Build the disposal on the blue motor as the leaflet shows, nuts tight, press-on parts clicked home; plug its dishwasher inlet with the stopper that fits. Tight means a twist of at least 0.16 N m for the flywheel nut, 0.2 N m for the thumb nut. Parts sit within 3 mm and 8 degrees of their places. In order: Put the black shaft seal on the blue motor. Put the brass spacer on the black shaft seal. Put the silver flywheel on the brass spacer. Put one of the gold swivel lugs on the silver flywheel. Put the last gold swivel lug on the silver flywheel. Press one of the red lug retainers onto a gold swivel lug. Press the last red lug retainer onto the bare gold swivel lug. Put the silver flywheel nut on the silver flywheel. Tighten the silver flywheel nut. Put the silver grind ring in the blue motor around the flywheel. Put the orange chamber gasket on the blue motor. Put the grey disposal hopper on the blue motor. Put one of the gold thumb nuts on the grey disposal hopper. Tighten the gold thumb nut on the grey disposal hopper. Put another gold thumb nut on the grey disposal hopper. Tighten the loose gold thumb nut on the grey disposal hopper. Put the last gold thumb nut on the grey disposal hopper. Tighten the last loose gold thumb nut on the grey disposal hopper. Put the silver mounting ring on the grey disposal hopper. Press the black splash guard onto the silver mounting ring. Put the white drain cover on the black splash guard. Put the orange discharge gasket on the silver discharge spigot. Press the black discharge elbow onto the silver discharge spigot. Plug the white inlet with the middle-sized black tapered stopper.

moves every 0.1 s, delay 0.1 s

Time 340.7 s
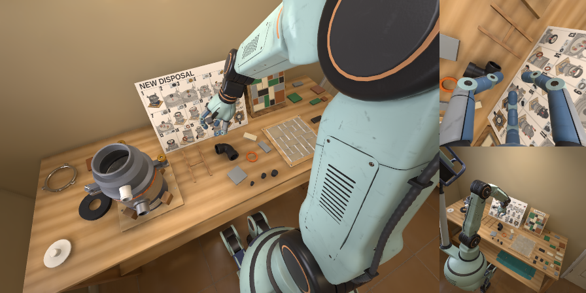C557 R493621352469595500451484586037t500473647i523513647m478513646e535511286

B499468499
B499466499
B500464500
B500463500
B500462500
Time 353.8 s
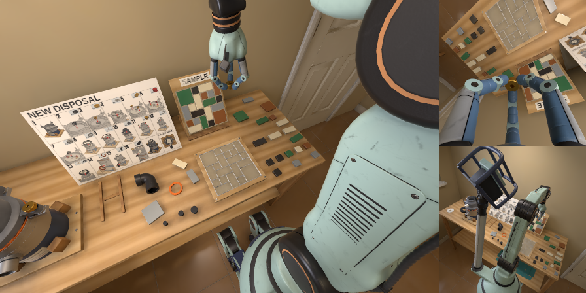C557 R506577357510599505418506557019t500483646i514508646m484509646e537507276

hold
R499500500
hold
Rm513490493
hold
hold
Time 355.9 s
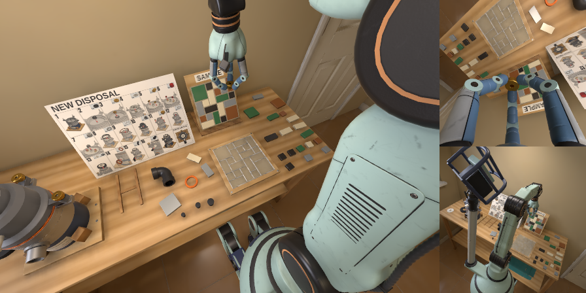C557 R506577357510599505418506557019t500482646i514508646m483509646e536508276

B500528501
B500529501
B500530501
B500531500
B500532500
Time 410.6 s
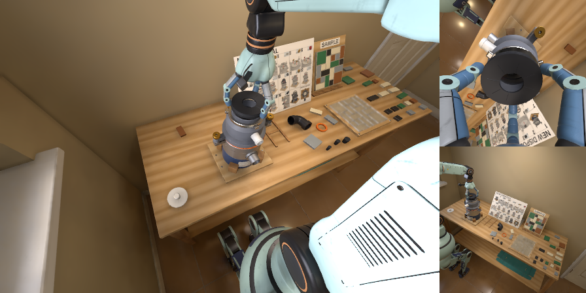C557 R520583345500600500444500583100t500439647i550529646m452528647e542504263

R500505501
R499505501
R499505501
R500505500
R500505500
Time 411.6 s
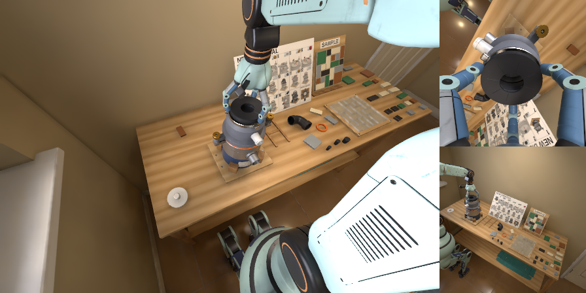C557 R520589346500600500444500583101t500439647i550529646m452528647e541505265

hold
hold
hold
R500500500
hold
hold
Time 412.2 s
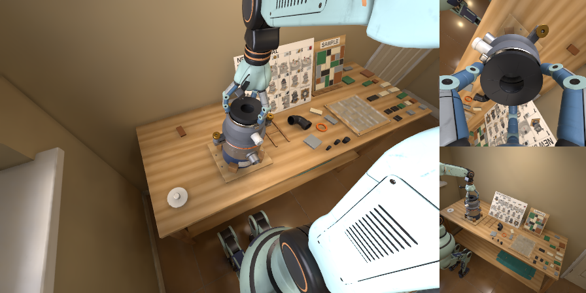C557 R520590346500600500444500583101t500439646i550529646m452528647e541505265

hold
R500500500
hold
hold
Ri491494501m507495500
R500500500
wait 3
Rt500507501i493495500m505496500
R500502500t500503500i497498500m502498500
R500504500t500499500i501500500m499500500
Rt500497500i503502500m497502500
Rt500495500i504502500m496503500
Rt500493500i507504500m491505500
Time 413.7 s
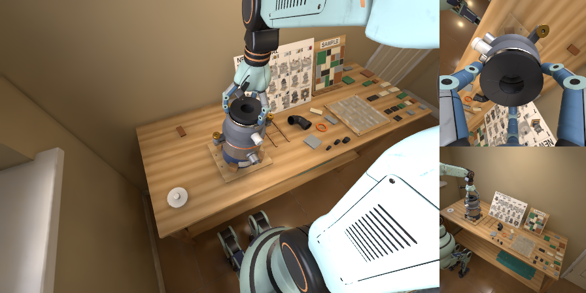C557 R520590346500600500444500583105t500436647i552530647m450529647e541505265

Rt500497500i505503500m493504500
hold
Rt500502500
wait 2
R500497500
R500492500
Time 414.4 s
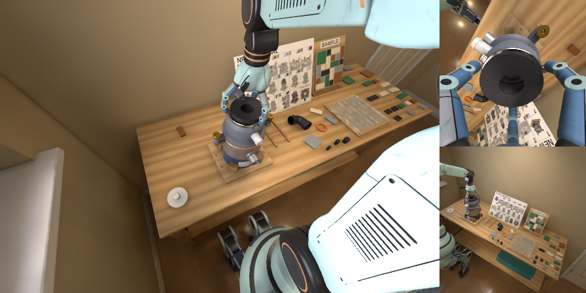C557 R520590346500600500444500583117t500433647i558533647m443533647e541505265

R500482500
R500475500
R500482500
R500494500
hold
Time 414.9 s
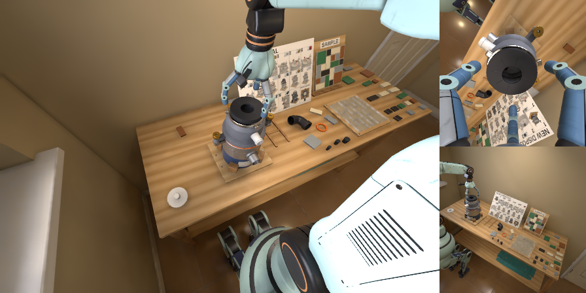C557 R520582346500600500444500583117t500433647i558533647m443533647e542504263

R500500500
R498499498500499500500t500505500i496498500m503498500
R482492486500494500500t500512500i490494500m509494500
R464486472500489500500m509494500
R457492466500486500500t500508500i490494500m510494500
R458505466499485500500t500504500i490494500m510494500
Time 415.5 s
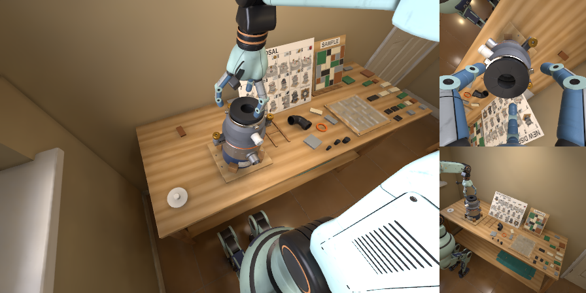C557 R512579340501600500438500578099t500443647i550529647m450529647e543504260

R461523469499485501500t500503500i490494500m510494500
R464537472499485501500t500505500i490494500m510494500
R465544472499485501500t500507500i490494500m510494500
R465546472499486501500t500510500i489494500m511494500
R465546472499486501500t500512500i489494500m511494500
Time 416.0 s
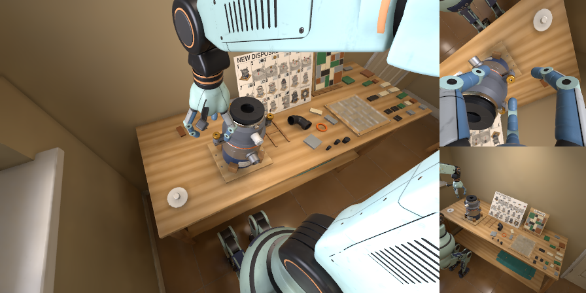C557 R492592323501600500418501558073t500450647i536521647m463521647e546504261

R465547472500485501500t500512500i489494500m511494500
R466546472500485501500t500512500i495497500m505497500
R466547472499485501500t500512500i496497500m505497500
R466546473499485501500t500503499i495497498m505497498
R466547472500486501500t500510496i484491493m517490493
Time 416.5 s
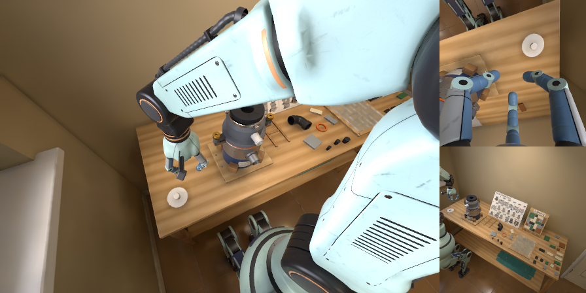C557 R474616309501600500406501534043t500468647i524514647m475514647e535506271

R471546476500488501500t500503500i496498499m504498499
R477544481499490501500t500511498i490494496m510494496
R487529489499494501500t500498502i508505503m492505503
R496512496t500498502i507504503
Rt500496502
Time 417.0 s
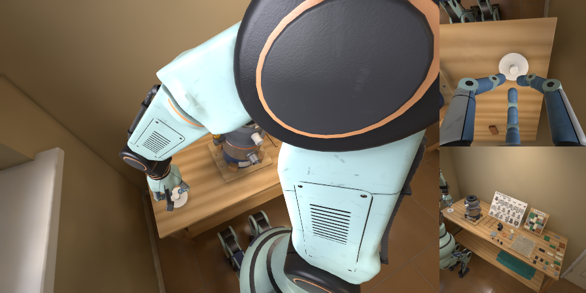C557 R460638298502600500401502514020t500478645i514508643m486508643e516513278

R500500500500500501500
R499501500m498501501
R500511499
R501522499501500501500
R501523500
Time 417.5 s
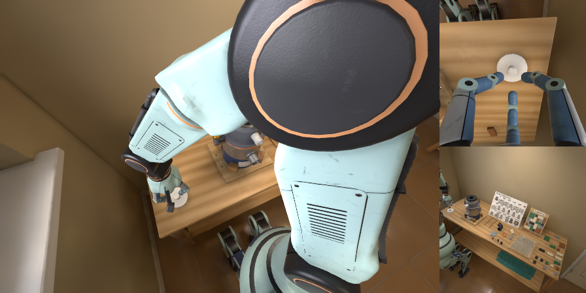C557 R460640297500600499401500514036t500474647i522513647m478513647e515514279

R500518500
R500514499
R500511500
R500506500
hold
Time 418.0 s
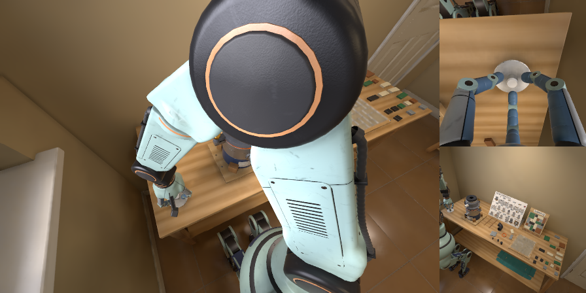C557 R460650297500600500401500514036t500474647i522513647m477513647e509517282

hold
R500500500
Rt500505500i496497500m504497500
Rt500506500
Rt500506500i495497500m505497500
Rt500506500i495497500m505497500
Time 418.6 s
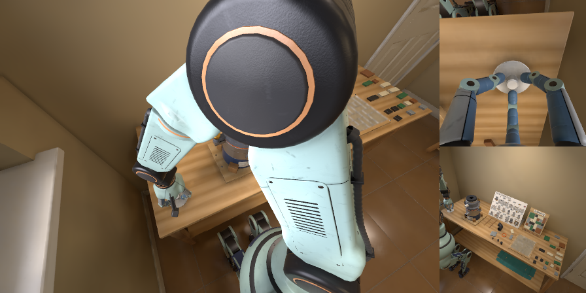C557 R460650297499600500401499514030t500478647i520511647m480511647e509518282

Rt500506500i495498500m505498500
Rt500506500i495497500m505497500
Rt500501500i495497500m503499500
Rt500503498i495497497m505497497
Rt500507496i491495495m509495495
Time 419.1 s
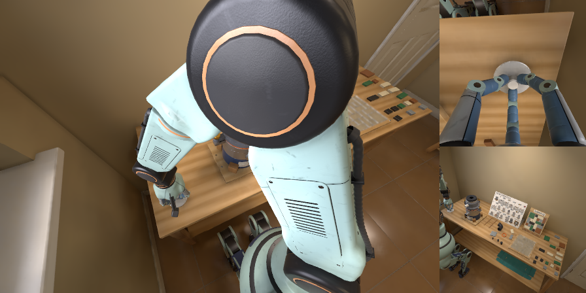C557 R460650297499600500401499514019t500483648i515508648m484509648e509518282

Rt500510495i488494493m512493493
Ri489494494
hold
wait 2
R502494501
R505485502500501500500
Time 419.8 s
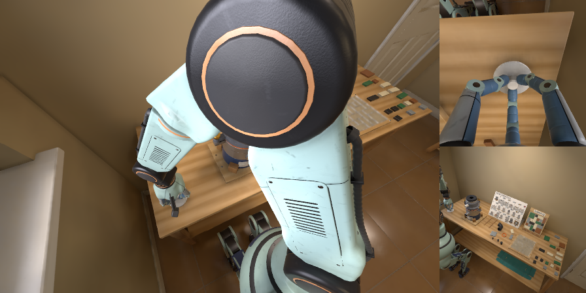C557 R460650297499600500401499514017t500484646i514508647m485508647e509518282

R516474507500505500500
R527465512500509500500
R535457514499511500500
R537454515499512500500
R538452515500513499500
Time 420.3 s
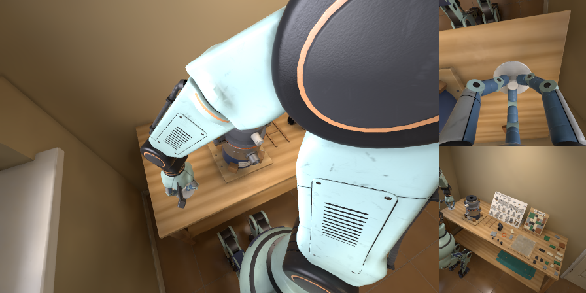C557 R470635302499600500403499525017t500484646i514508647m485508646e525510276

R537451516500513499500
R536450516500513499500
R534450517500513499500
R531449519500513499500
R530447521499513499500
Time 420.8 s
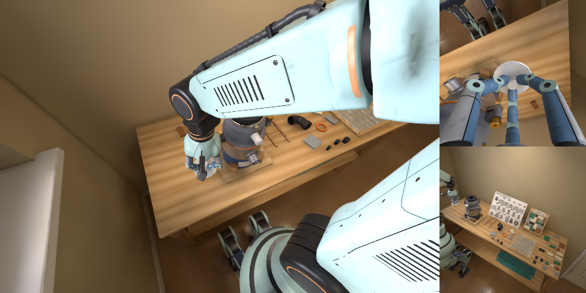C557 R490609310498600500412498547017t500484646i514508647m485508646e548504261

R528448523499513498500
R526449525500513498500
R525451528500513499500
R525455532500513499500
R528472539500513499500
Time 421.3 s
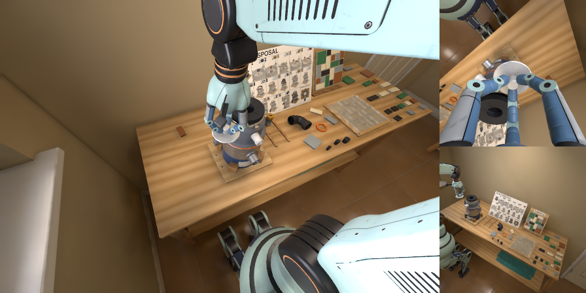C557 R505581323499600500426499568017t500484646i514508647m485508646e551503251

R531491546500513499500
R530507545500512499500
R523516535501509498500
R514512520
R505504507501501499500
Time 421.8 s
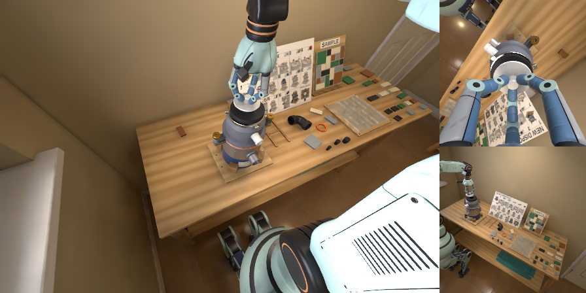C557 R519577343499600499442500582017t500484646i514508647m485508646e542504261

hold
hold
R499502500
R499504500
R499505500
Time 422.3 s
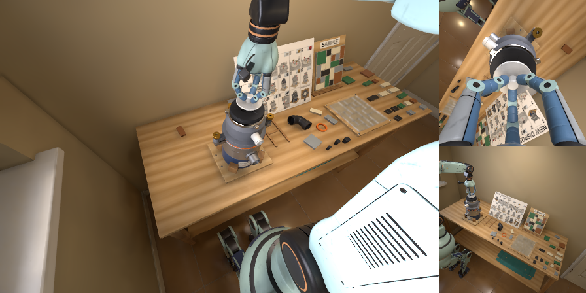C557 R520578345500600500443500582017t500484646i514508647m485508646e542504262

R500505500
R500505499
R500506499
R499505500
R500505500
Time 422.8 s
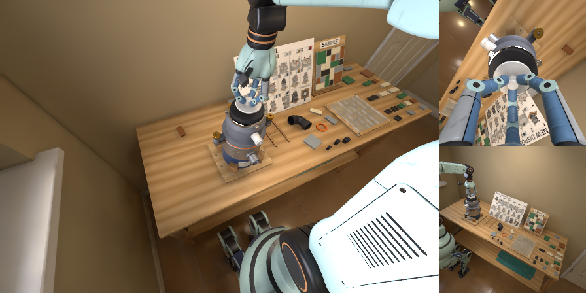C557 R520581345500600500443500582017t500484646i514508647m485508646e542504262

R500506500
R500506500
R500505500
R500505500
R500504500
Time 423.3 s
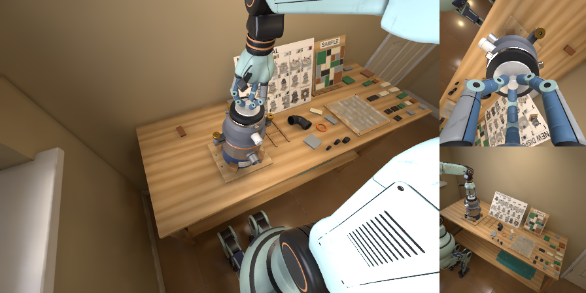C557 R520584345500600500443500582017t500484646i514508647m485508646e542504263

R500499500
hold
hold
hold
hold
hold
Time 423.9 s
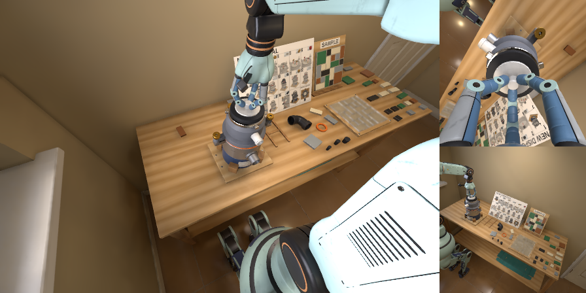C557 R520584345500600500443500582017t500484646i514508647m485508646e542504263

Rt500504498i493497497m507497497
Rt500501500i499500500m501500500
Rt500498500i502501500m498501500
Rt500496500i503502500m497502500
Rt500493500i505503500m495503500
Rt500494500i505503500m495503500
Rm498502500
Ri501501500
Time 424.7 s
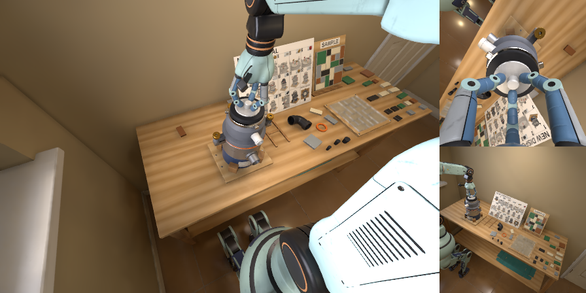C557 R520584345500600500443500582030t500477647i520511647m479511647e542504263

R500498500
R500495500
R500488500
R500478500
R500477500
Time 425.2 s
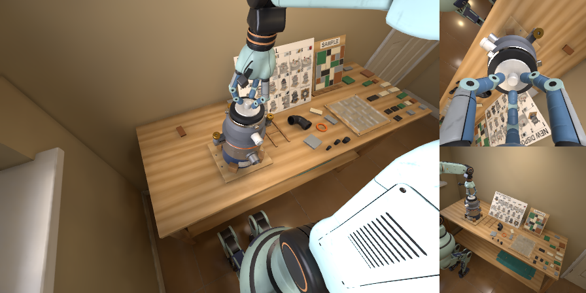C557 R520580345500600500443500582031t500476647i520511647m479512647e542504262

R500488500
hold
hold
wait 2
Rt500493502i506504502m494503502
Rt500475506i522513505m478512505
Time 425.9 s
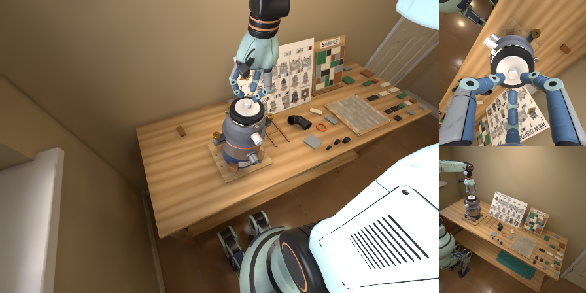C557 R520575345500600500443500582031t500476647i520511647m479512647e542504262

Rt500455503i539522503m462522503
Rt500451498i543525498m459524499
Rt500468495i532519495m468519495
Rt500482495
hold
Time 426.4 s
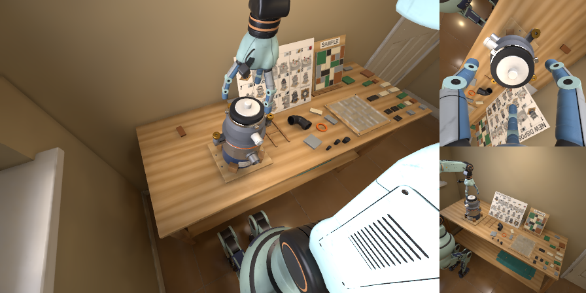C557 R520575345500600500443500582133t500424649i564537649m437537650e542504262

hold
hold
R524503509500508500500t500505501i497498500m504498500
R549507518500516500500t500514501i490494500m510494500
R558511522500519500500m510494500
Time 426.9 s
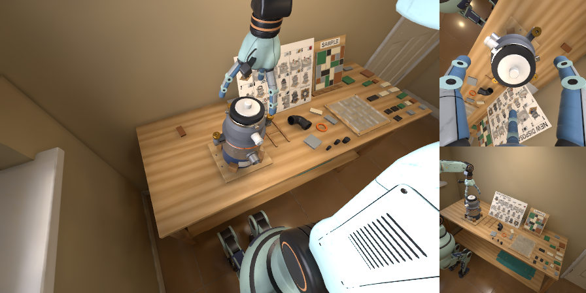C557 R524576346500600500447500585142t500418646i570541647m430541647e542504262

R556515521500519500500t500510499i491495499m509495499
R553521519500519499500t500506499i493495499m507496499
R552527519500519499500t500505500i497498500m503498500
R551533519500519499500t500503500
R549536518501519499500t500502501i489494501m511493501
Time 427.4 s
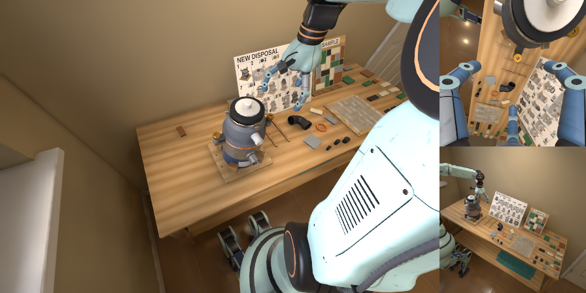C557 R553585357499600499480500598114t500435647i556532647m444533646e542506274

R548537517501519499500t500499500i498499500m502499500
R548537517500519499500t500505500i492496500m508495500
R547537518500519499500t500501499i504502499m496502499
R548538518501519499500
R548538517501519499500
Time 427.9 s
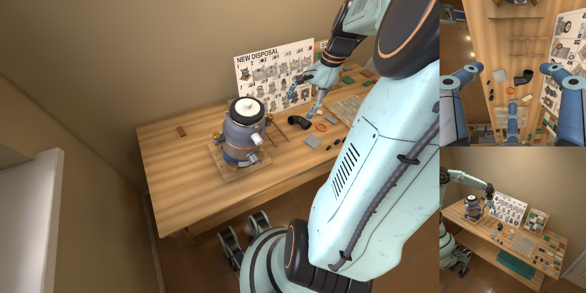C557 R579605367499600499515501599102t500439647i550529647m450529647e550512291

R548538517500519499500i502501500
R547537517500519499500
R548538518501519499500
R547537517501519499500
R546538517501519499500
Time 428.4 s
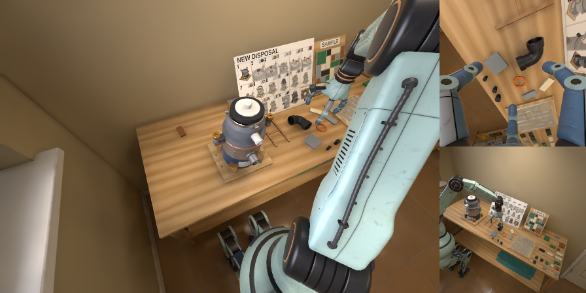C557 R604625376499600500548501588110t500437646i555531647m446531646e565525309

R540539515501516499500
R531538511501512500500
R516524506501507500500
R505509502
hold
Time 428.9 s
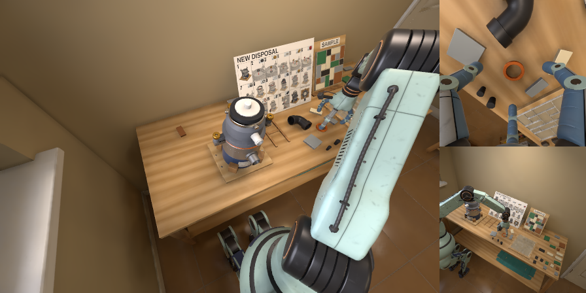C557 R622643383499600500569501573110t500437646i555531647m446531646e578541320

R500500500500500499500
hold
hold
R499502500t500508500i495497500m506497500
R500504501t500514500i490494500m511494500
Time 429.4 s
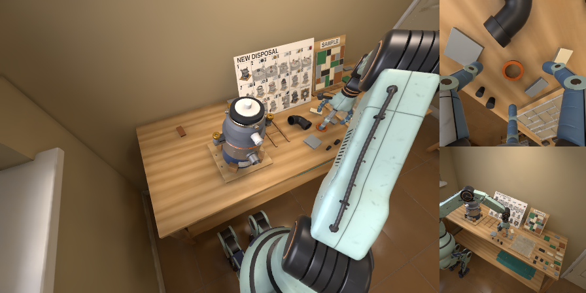C557 R623643383500600500569500572110t500437646i555531647m446531646e578541320

R500505501i490494500m511494500
R500504500i490494500m511494500
R500504500i490494498m511494496
R500504500t500502500i490494495m510494493
R500505500t500505500i489494491m507496494
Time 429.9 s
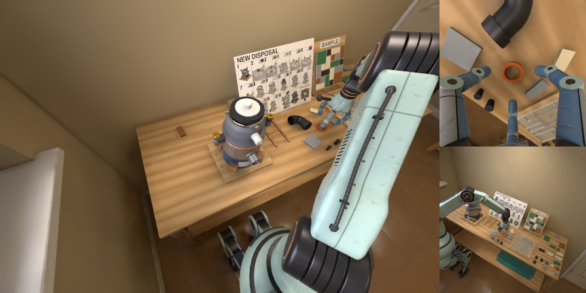C557 R623645383500600500569500572080t500451646i542524646m460523646e579542321

R500505500t500511493i494497494m505497494
R500504500t500512491i497498495
R500506500t500508499i493496497m508495496
R500514500t500499501i499500498m500500499
R500522500t500502498i499500500m501500500
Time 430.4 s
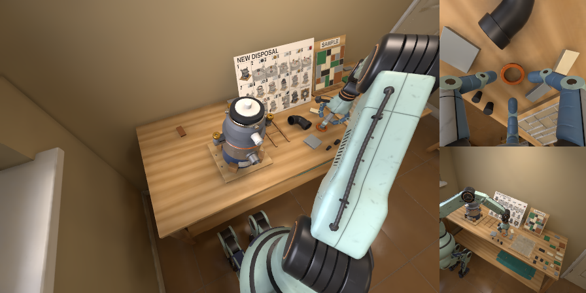C557 R623648383500600500569500572055t500463640i531517638m470517637e579543321

R500523500t500508496i493496497m507496497
R500518500t500500498i502501501m498501501
R500510500t500499498
Rm494503502
Rt500497499
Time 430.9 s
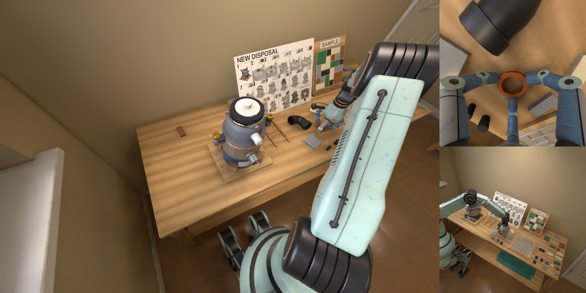C557 R623657383500600500569500572050t500466638i528516637m472516637e581547324

Ri501501500
Rt500501498i498499495m502499495
R500501500t500504497i500500499m501500500
R500502500t500504498i498498500m503499500
R500502500t500503499i498499501m502499501
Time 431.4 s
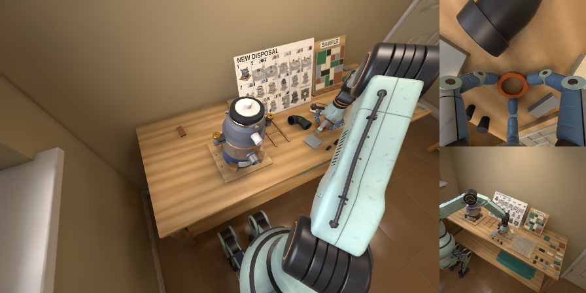C557 R623658383500600500569500572052t500467635i529517635m471517635e581547324

R500503500t500500499i498499497m502499497
Rt500500501i499500499m500500499
Ri498499500m501499500
Ri497499499m502498499
Rt500501499
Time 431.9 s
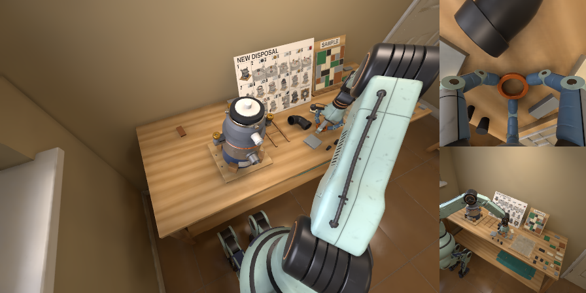C557 R623658383500600500569500572049t500468635i528516635m472516635e581548324

R500501500t500501499
R501496500i499499499m502500499
R501490500
R500481500
R500475500t500502499i499499499
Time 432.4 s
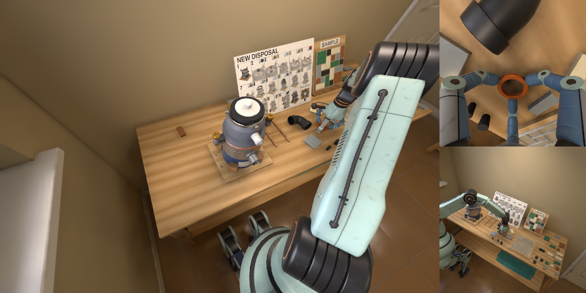C557 R623655383500600500569500572047t500468634i527516634m473516633e581547324

R500472500m501499499
R500473501
R500482500i498499498m502499498
Rt500501499i499499499m501499499
Rt500500499i500500499
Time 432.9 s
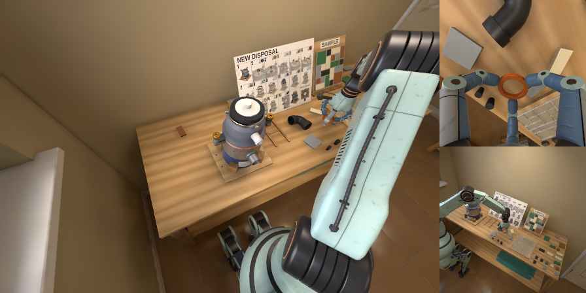C557 R623643383500600500569500572046t500469633i526515633m474515633e579541320

hold
Rm499500500
hold
R494499500500501500500
R484497498500503500500
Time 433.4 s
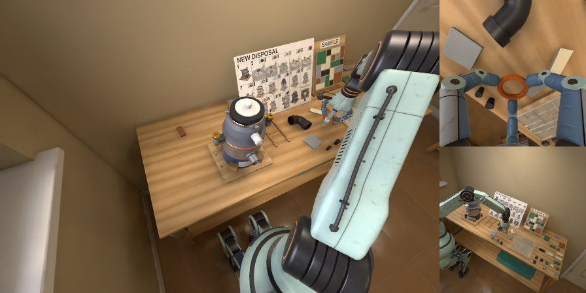C557 R623643383500600500569500572047t500468633i527516632m472515633e579541320

R476495497500504500500m501500500
R474493496500505500500
R474495496500505501500
R474496497499505501500
R474497497499504500500
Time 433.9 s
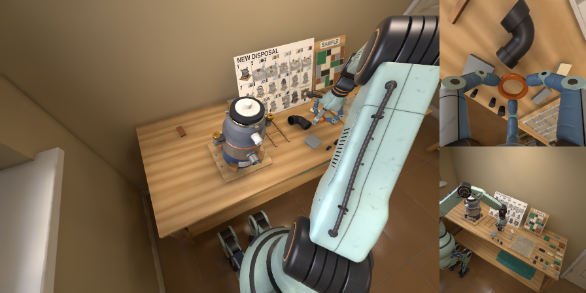C557 R610641381500600500575500566047t500468633i527516632m472516633e572535318

R474498497500504500500
R474499496500505501500
R474501496500505501500
R474502497500504500500
R474502497500504500500
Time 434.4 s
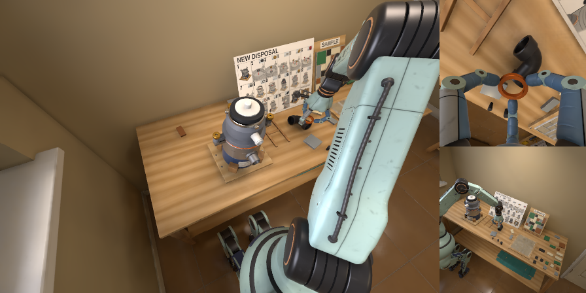C557 R596641379500600500580500560047t500468633i527516632m473516633e564530315

R473502496500505501500
R474502496499505501500
R474501497499505500500
R474502497500505500500
R474502496500504500500
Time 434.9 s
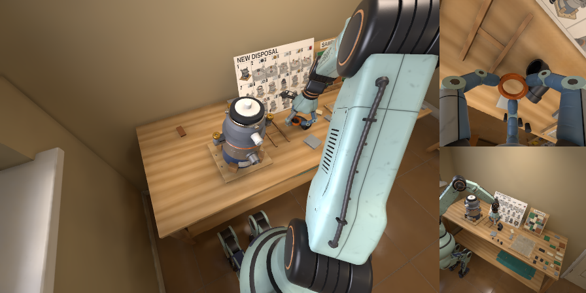C557 R581641377500600500585500552047t500468633i527516632m473516633e557527313

R474501496500504501500
R473502496500505501500
R473502497500505500500
R474502497500504500500
R474502496500505501500
